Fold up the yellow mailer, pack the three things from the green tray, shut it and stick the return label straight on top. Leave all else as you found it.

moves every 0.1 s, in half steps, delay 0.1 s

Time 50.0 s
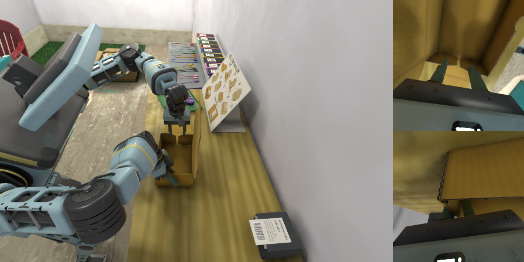C543 R494675363555583488498516599016e458604299 L491666420503600500400503495050e437603475

hold
R504508490494502503493
hold
R504506490493504502504
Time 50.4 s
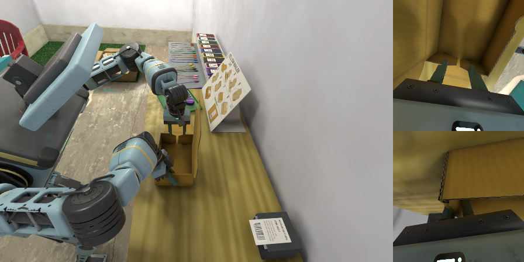C543 R494675364555583490498514599015e458604298 L491666420503600500400503495050e437603475

R503506489490504502500
hold
hold
R505506489490502502510
R505508489493502502504
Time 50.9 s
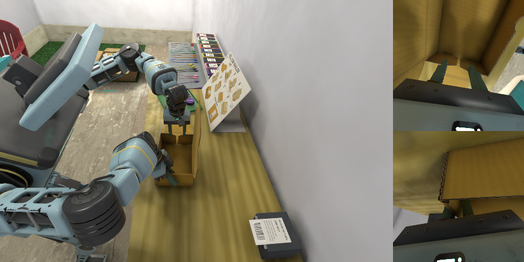C543 R494676362554583487498516599026e458604298 L491666420503600500400503496050e437603475

R503508497
R503516497
R504522493499502501500
R504526493
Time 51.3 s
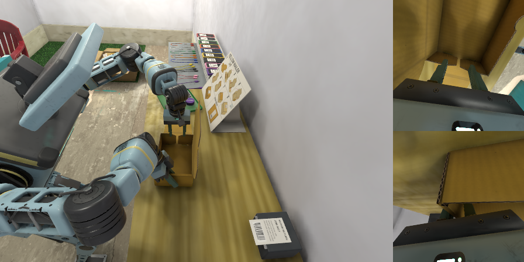C543 R494677363554583487498517599020e458605298 L491666420503600500400503495050e437603475

R504524493
R504530493e503508503
R504532493 L500524503
R504530493
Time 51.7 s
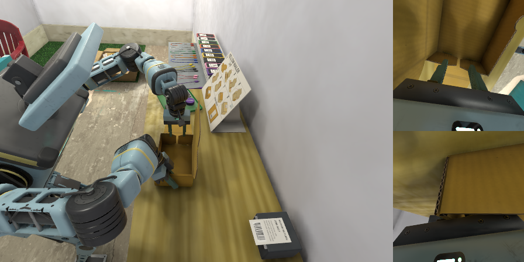C543 R494679363554583487498516599020e458606299 L491666420503600500400503495049e437603475

R504530493499500499497
R504528493500500497508
hold
hold
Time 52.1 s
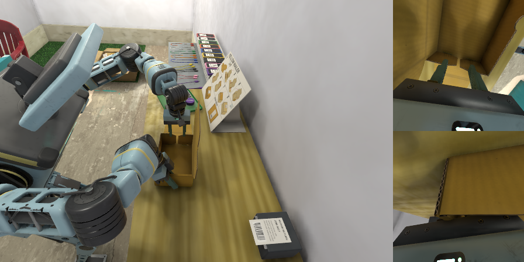C543 R493679363552584488498515599019e458606298 L491666420503600500400503495049e437603475

hold
hold
R506520497503500494500 L497500511500504506507
R506514500510500495505 L495476526500514506496
R506510503520500494500 L489470544500542503500
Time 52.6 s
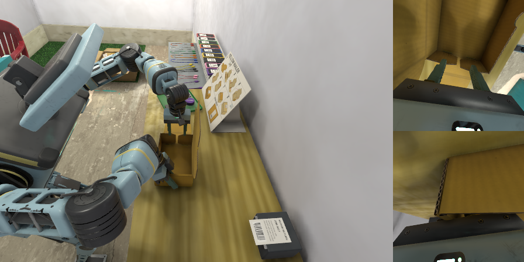C543 R493679363552585490499512599017e458606297 L491664423500600500400500500049e437603477

R506506503524500495508 L485472560500572500485e469498548
R506506503515500495490 L486488570500586500500e468508552
R504506501507500496492 L494500574500586500489e470516549
L502514576501586501500e477524542
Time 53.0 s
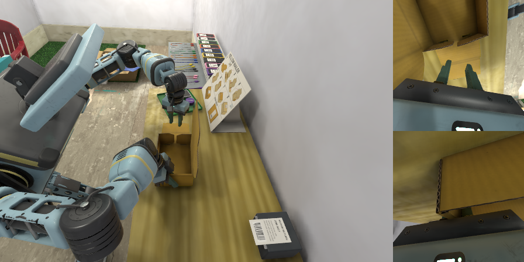C543 R494679364552585500499500600009e457608292 L488661439501600500421501561023e430604487

R504508498 L509526578503588503489e483526533
L515534577503588503500
L519538576503588500488
L519538573503588500500
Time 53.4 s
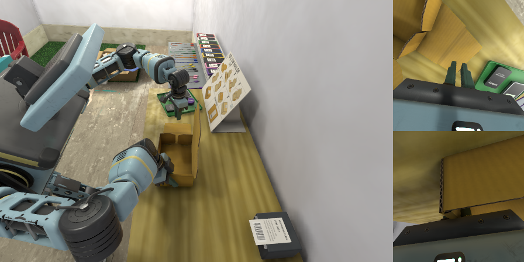C543 R494679364552585500499500600009e457608291 L491668456500600502475498597000e426611494

L517542566504582501500
L513556548501556501500e495522511
L508566529500526500500
L505544513501508499500
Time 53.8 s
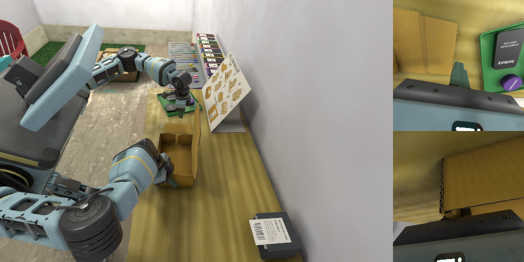C543 R494679364552585500499500600009e457608291 L493680465500600503509497600000e425616497

L503516503
L501502499500500500500
hold
hold
L496506499
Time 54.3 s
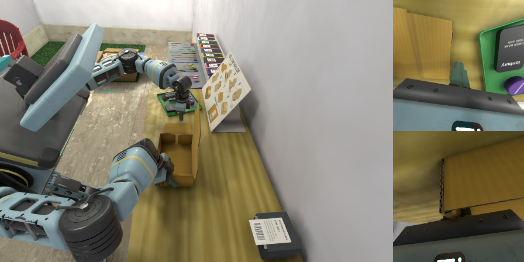C543 R494679364552585500499500600009e457608291 L493681465500600503509497600000e425617497

L490514496500498500500
L487518496
L489516497
L494510495501498501500
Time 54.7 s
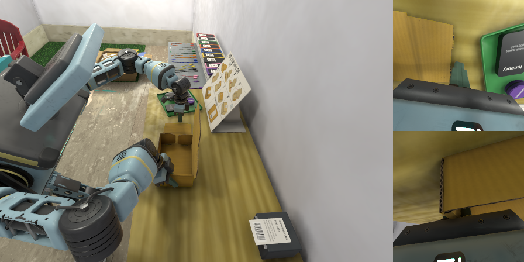C543 R494679364552585500499500600009e457608291 L491683465500600503508497600000e424618499

L500506489
L500504486
L501504487497500497500
L501502493491500478500
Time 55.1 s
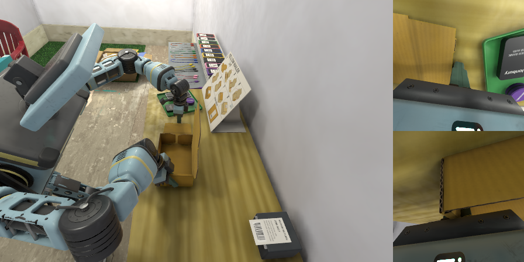C543 R494679364552585500499500600009e457608291 L490684463500600504507496600000e424618498

L501496496485500458500
L501480493473492458500
L501466487462486467500
L502458483454486476500
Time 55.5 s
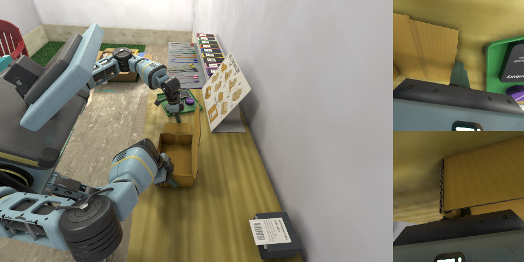C543 R494679364552585500499500600009e457608291 L490681462526596490503509600000e410621509

L502454477449488482510
L503450473449488485509
L503448467450490486523e462510519
L503452465457492490500e473504511
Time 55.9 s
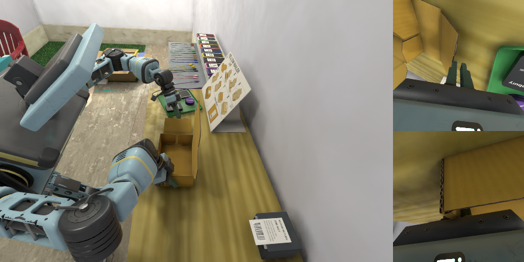C543 R494679363553585500499501600009e457608291 L491671458541583461498543590010e400625515

L505458460467494491533
L507466452477496492500
L507476443483496492528
L507492435487494493500
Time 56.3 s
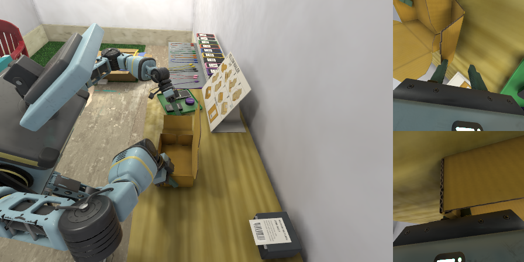C543 R494679363553585500499501600009e457607291 L491662449548569446498562578057e399625515

L506506429490494493509
L505518422493494493500e532496486
L503524418500494494483e546488477
L504520426516498498500
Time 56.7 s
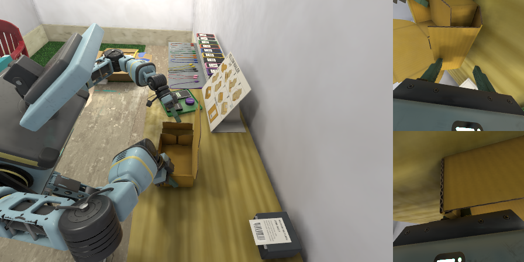C543 R494679363553585500499501600009e457608291 L492664430555562445497567574072e406624512

L502514439533500500472
L503506453545500502500
L500508465551500501497
L502512480552500503500
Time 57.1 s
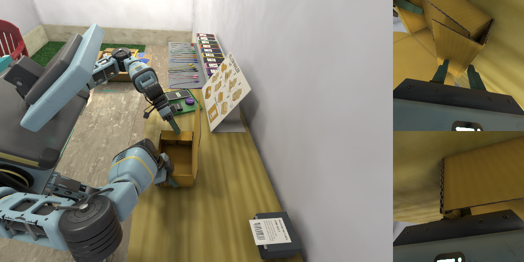C543 R494679363553585500499501600009e457608291 L493665420556576466498543590043e420617502

L501518490552500503500
L501528499552500503500e551462438
L500540503552500503500e549468434
L502544510550500503500e545480435
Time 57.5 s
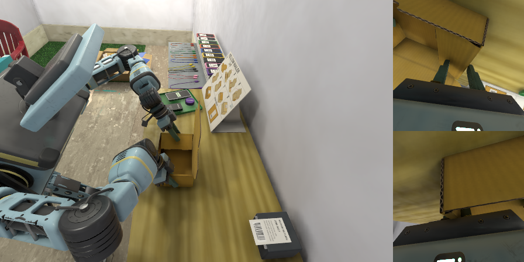C543 R494679363553585500499501600009e457608291 L493669418555583492497511599042e431609488

L502542516545500502494e538490442
L500534517530500501500e522494465
L499526516514500502487e510504487
L500516517e500506503
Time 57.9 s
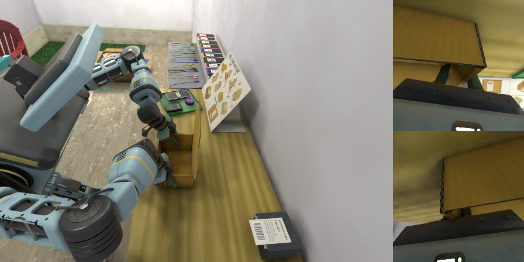C543 R494679363553585500499501600009e457608292 L493676420555582514498484599034e436607480

L501514520503498503490
L501514520504496504490
L501512520506498503490
L502510516506498503491
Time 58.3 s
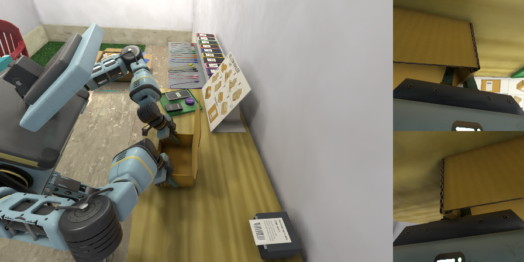C543 R494679364553585500499500600009e457608292 L493676422555583514498485599016e435608482

hold
hold
L502510513506496503504
hold
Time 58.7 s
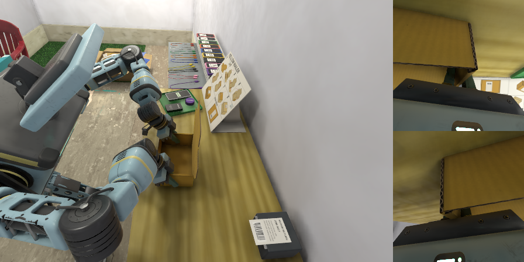C543 R494679364553585500499500600009e457608292 L493676422555583513499486599015e435608483

hold
hold
L502512507
L502520507500498500500
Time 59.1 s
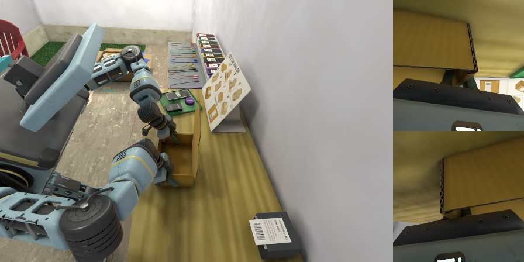C543 R494679364553585500499500600009e457608292 L493677423554583515498484599020e435608482

L502526510499498501500
L502524510
L502526510
L502530510
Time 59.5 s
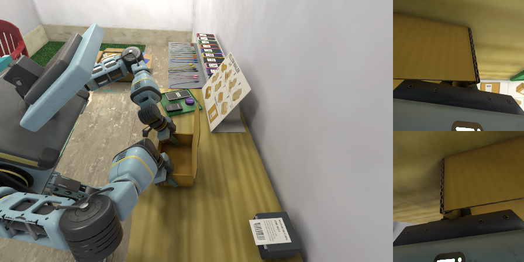C543 R494679364553585500499500600009e457608292 L493679423554583514497485599020e436610482

L503532508
hold
hold
L503528508
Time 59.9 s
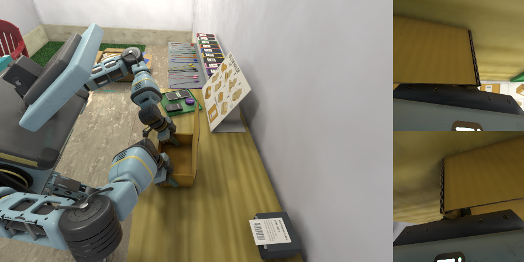C543 R494679364553585500499500600009e457608292 L492680423553584514497485599020e436610482

hold
hold
R503500497494498497517 L506510503493500496506
R501484499489496497525 L506492497484500496513
R501450501494496497500 L506458497483500495500
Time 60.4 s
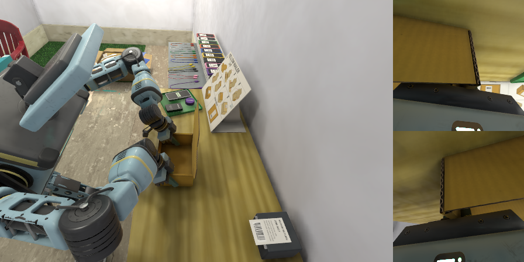C543 R494678363553585499498503600022e457606293 L492680422552585511497489599026e435611484

R502418504503500497512 L501424496486500495508
R500408494508506500500e477456478 L499404499487498496500e471458519
R498418487514514505504e477462472 L499408510489490500505
R497444480523532513500 L497438527485466508500
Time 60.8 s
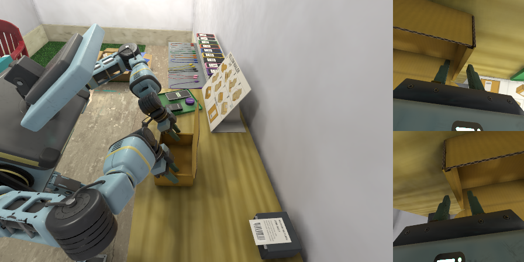C543 R493660363552585500502499600045e453598289 L493661423554584503494500600046e429603488

R496472472532552522504 L490474543481442518506
R495486468535560527500 L489494550478430520500
R492488465535562527505 L486498553478428520505
R492488465533562526500e485508458 L485498554479428522500e490498510
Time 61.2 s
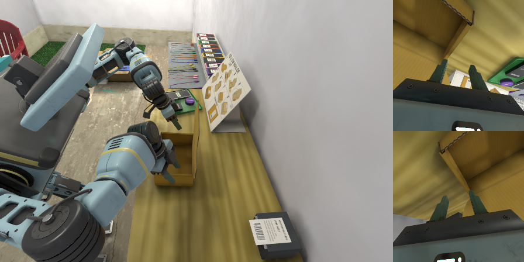C543 R492655357539592503538481590054e450600280 L491658432540591511454510588057e427603490

R496488466535562524504e483510457 L485498554479430522505e489498512
R502486469536562526500e485514458 L486498553479430519500e488502513
R508486471535560524505e483516459 L487498551479428519505
R523480467534552513500e479516455 L487498551479428522500
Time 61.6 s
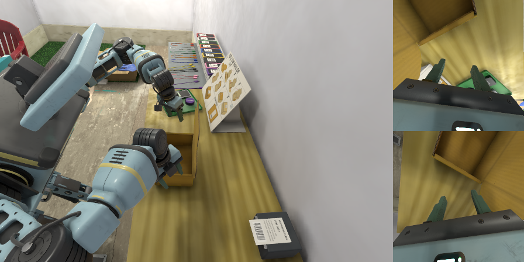C543 R492652350524596514578472556063e447602271 L487657443519597511414511550067e424603493

R544472459532544498504 L489498553479434522506
R568466457529536484500 L490500563484456517500
R585462459525530477505 L492502578488484513507
R594460462523526472500 L497504602493524507500
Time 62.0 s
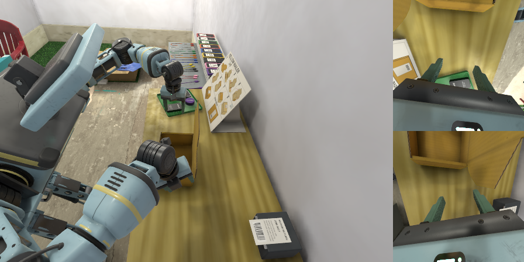C543 R503646341534590528589460521072e442606262 L485657456502600502401502511079e420607499

R590464466520524473500e488508483 L502506620499560501506e461522538
R556478479514516483500 L505510629500574500500e461518532
R518490492504506493500 L505510631501576499507
R501498499 L505512629501576499500
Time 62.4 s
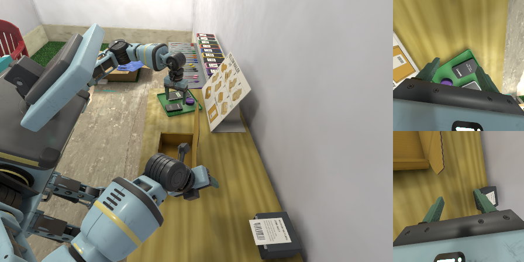C543 R518639335551579532583445503072e440607260 L485659486500600499417500556093e412611506

L505512623501574499504
R500502500 L506516616501566499500
L506522610501556499500
L504532600501536499500e508510500
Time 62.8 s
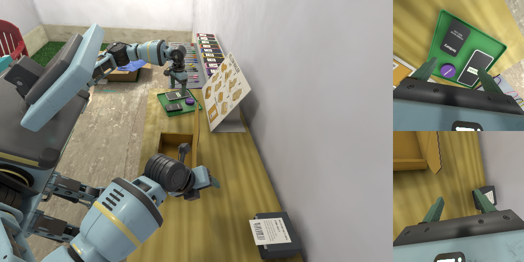C543 R518639335552579532583445503072e440607260 L486662509500600499449501586097e410616509

L505540588
L506532552
L502518518
L501506501
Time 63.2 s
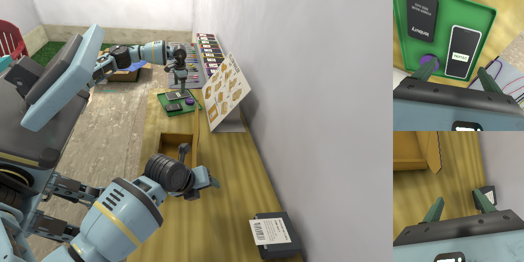C543 R518639335552580532583445503072e440607260 L486669524500600499459500591097e412618508

hold
hold
L501500499
hold
hold
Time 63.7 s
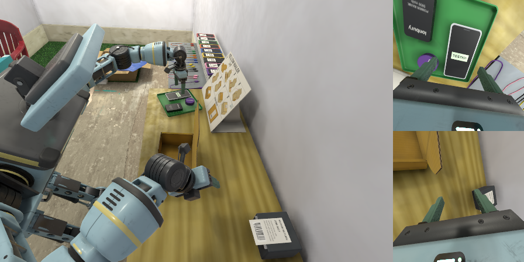C543 R518639335552580532583445503072e440607260 L486669524500600500459500591097e412618508

hold
L501500499
hold
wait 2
L494526497500500500495
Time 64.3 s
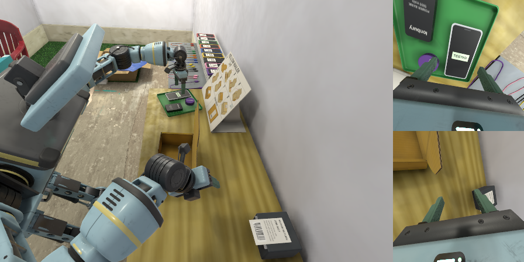C543 R518639335552580532583445503072e440607260 L487670523500600500459500591097e412618508

L489548495
L491550497500502500495
L496536499500502500495
L500520497500500500495
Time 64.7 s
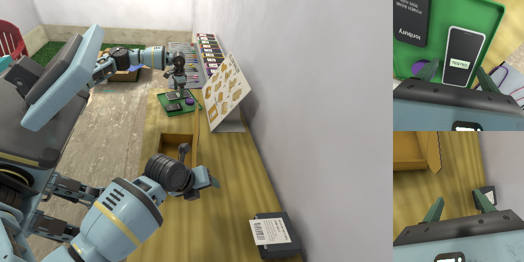C543 R518639335552580532583445503072e440607260 L485679523500600500460500591087e410622510

L501508496500500500495
L503506497500500500495
L501510499500500500496
hold
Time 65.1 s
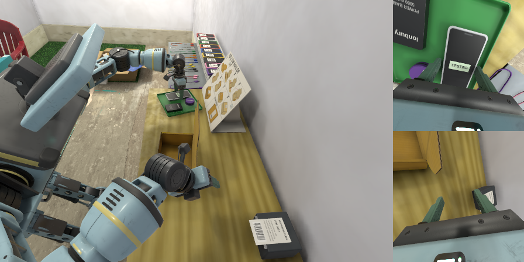C543 R518639335552580532583445503072e440607260 L485681522500600500459500591078e410622510

hold
hold
L500500500500500500495
hold
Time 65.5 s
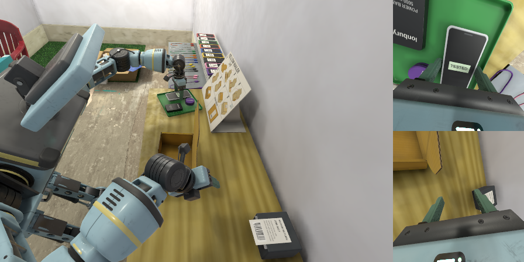C543 R518639335552580532583445503072e440607260 L485681522500600500459500591074e410622510

L500500500500500500495
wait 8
L499500501
hold
hold
hold
L500486500
L500468497500498500500
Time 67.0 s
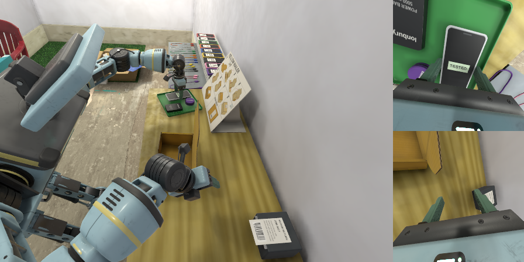C543 R518639335552580532583445503072e440607260 L485680522500600500459500591074e410622510

L501440479500484500500
L500420456499468501500
L501420426499454501500
L501438402500446500500e501466493
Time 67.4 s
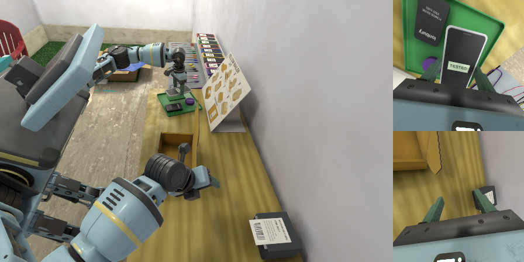C543 R518639335552580532583445503072e440607260 L485666514500600500441500580074e409617509

L501460385500444500500e507468490
L501478377499442501500
L499488373499442501500
L502488373499444501500
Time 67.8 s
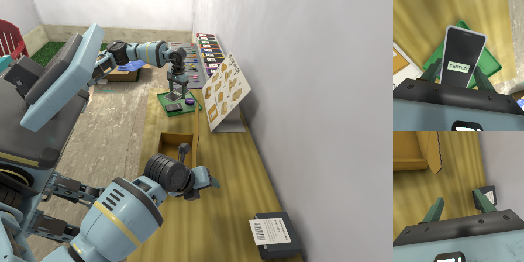C543 R518639335552580532583445503072e440607260 L486659484500600500410500544074e412612506

L502488373499444501500
L502488373500444500500e539472462
L501490374500450500500
L502492375500458500500
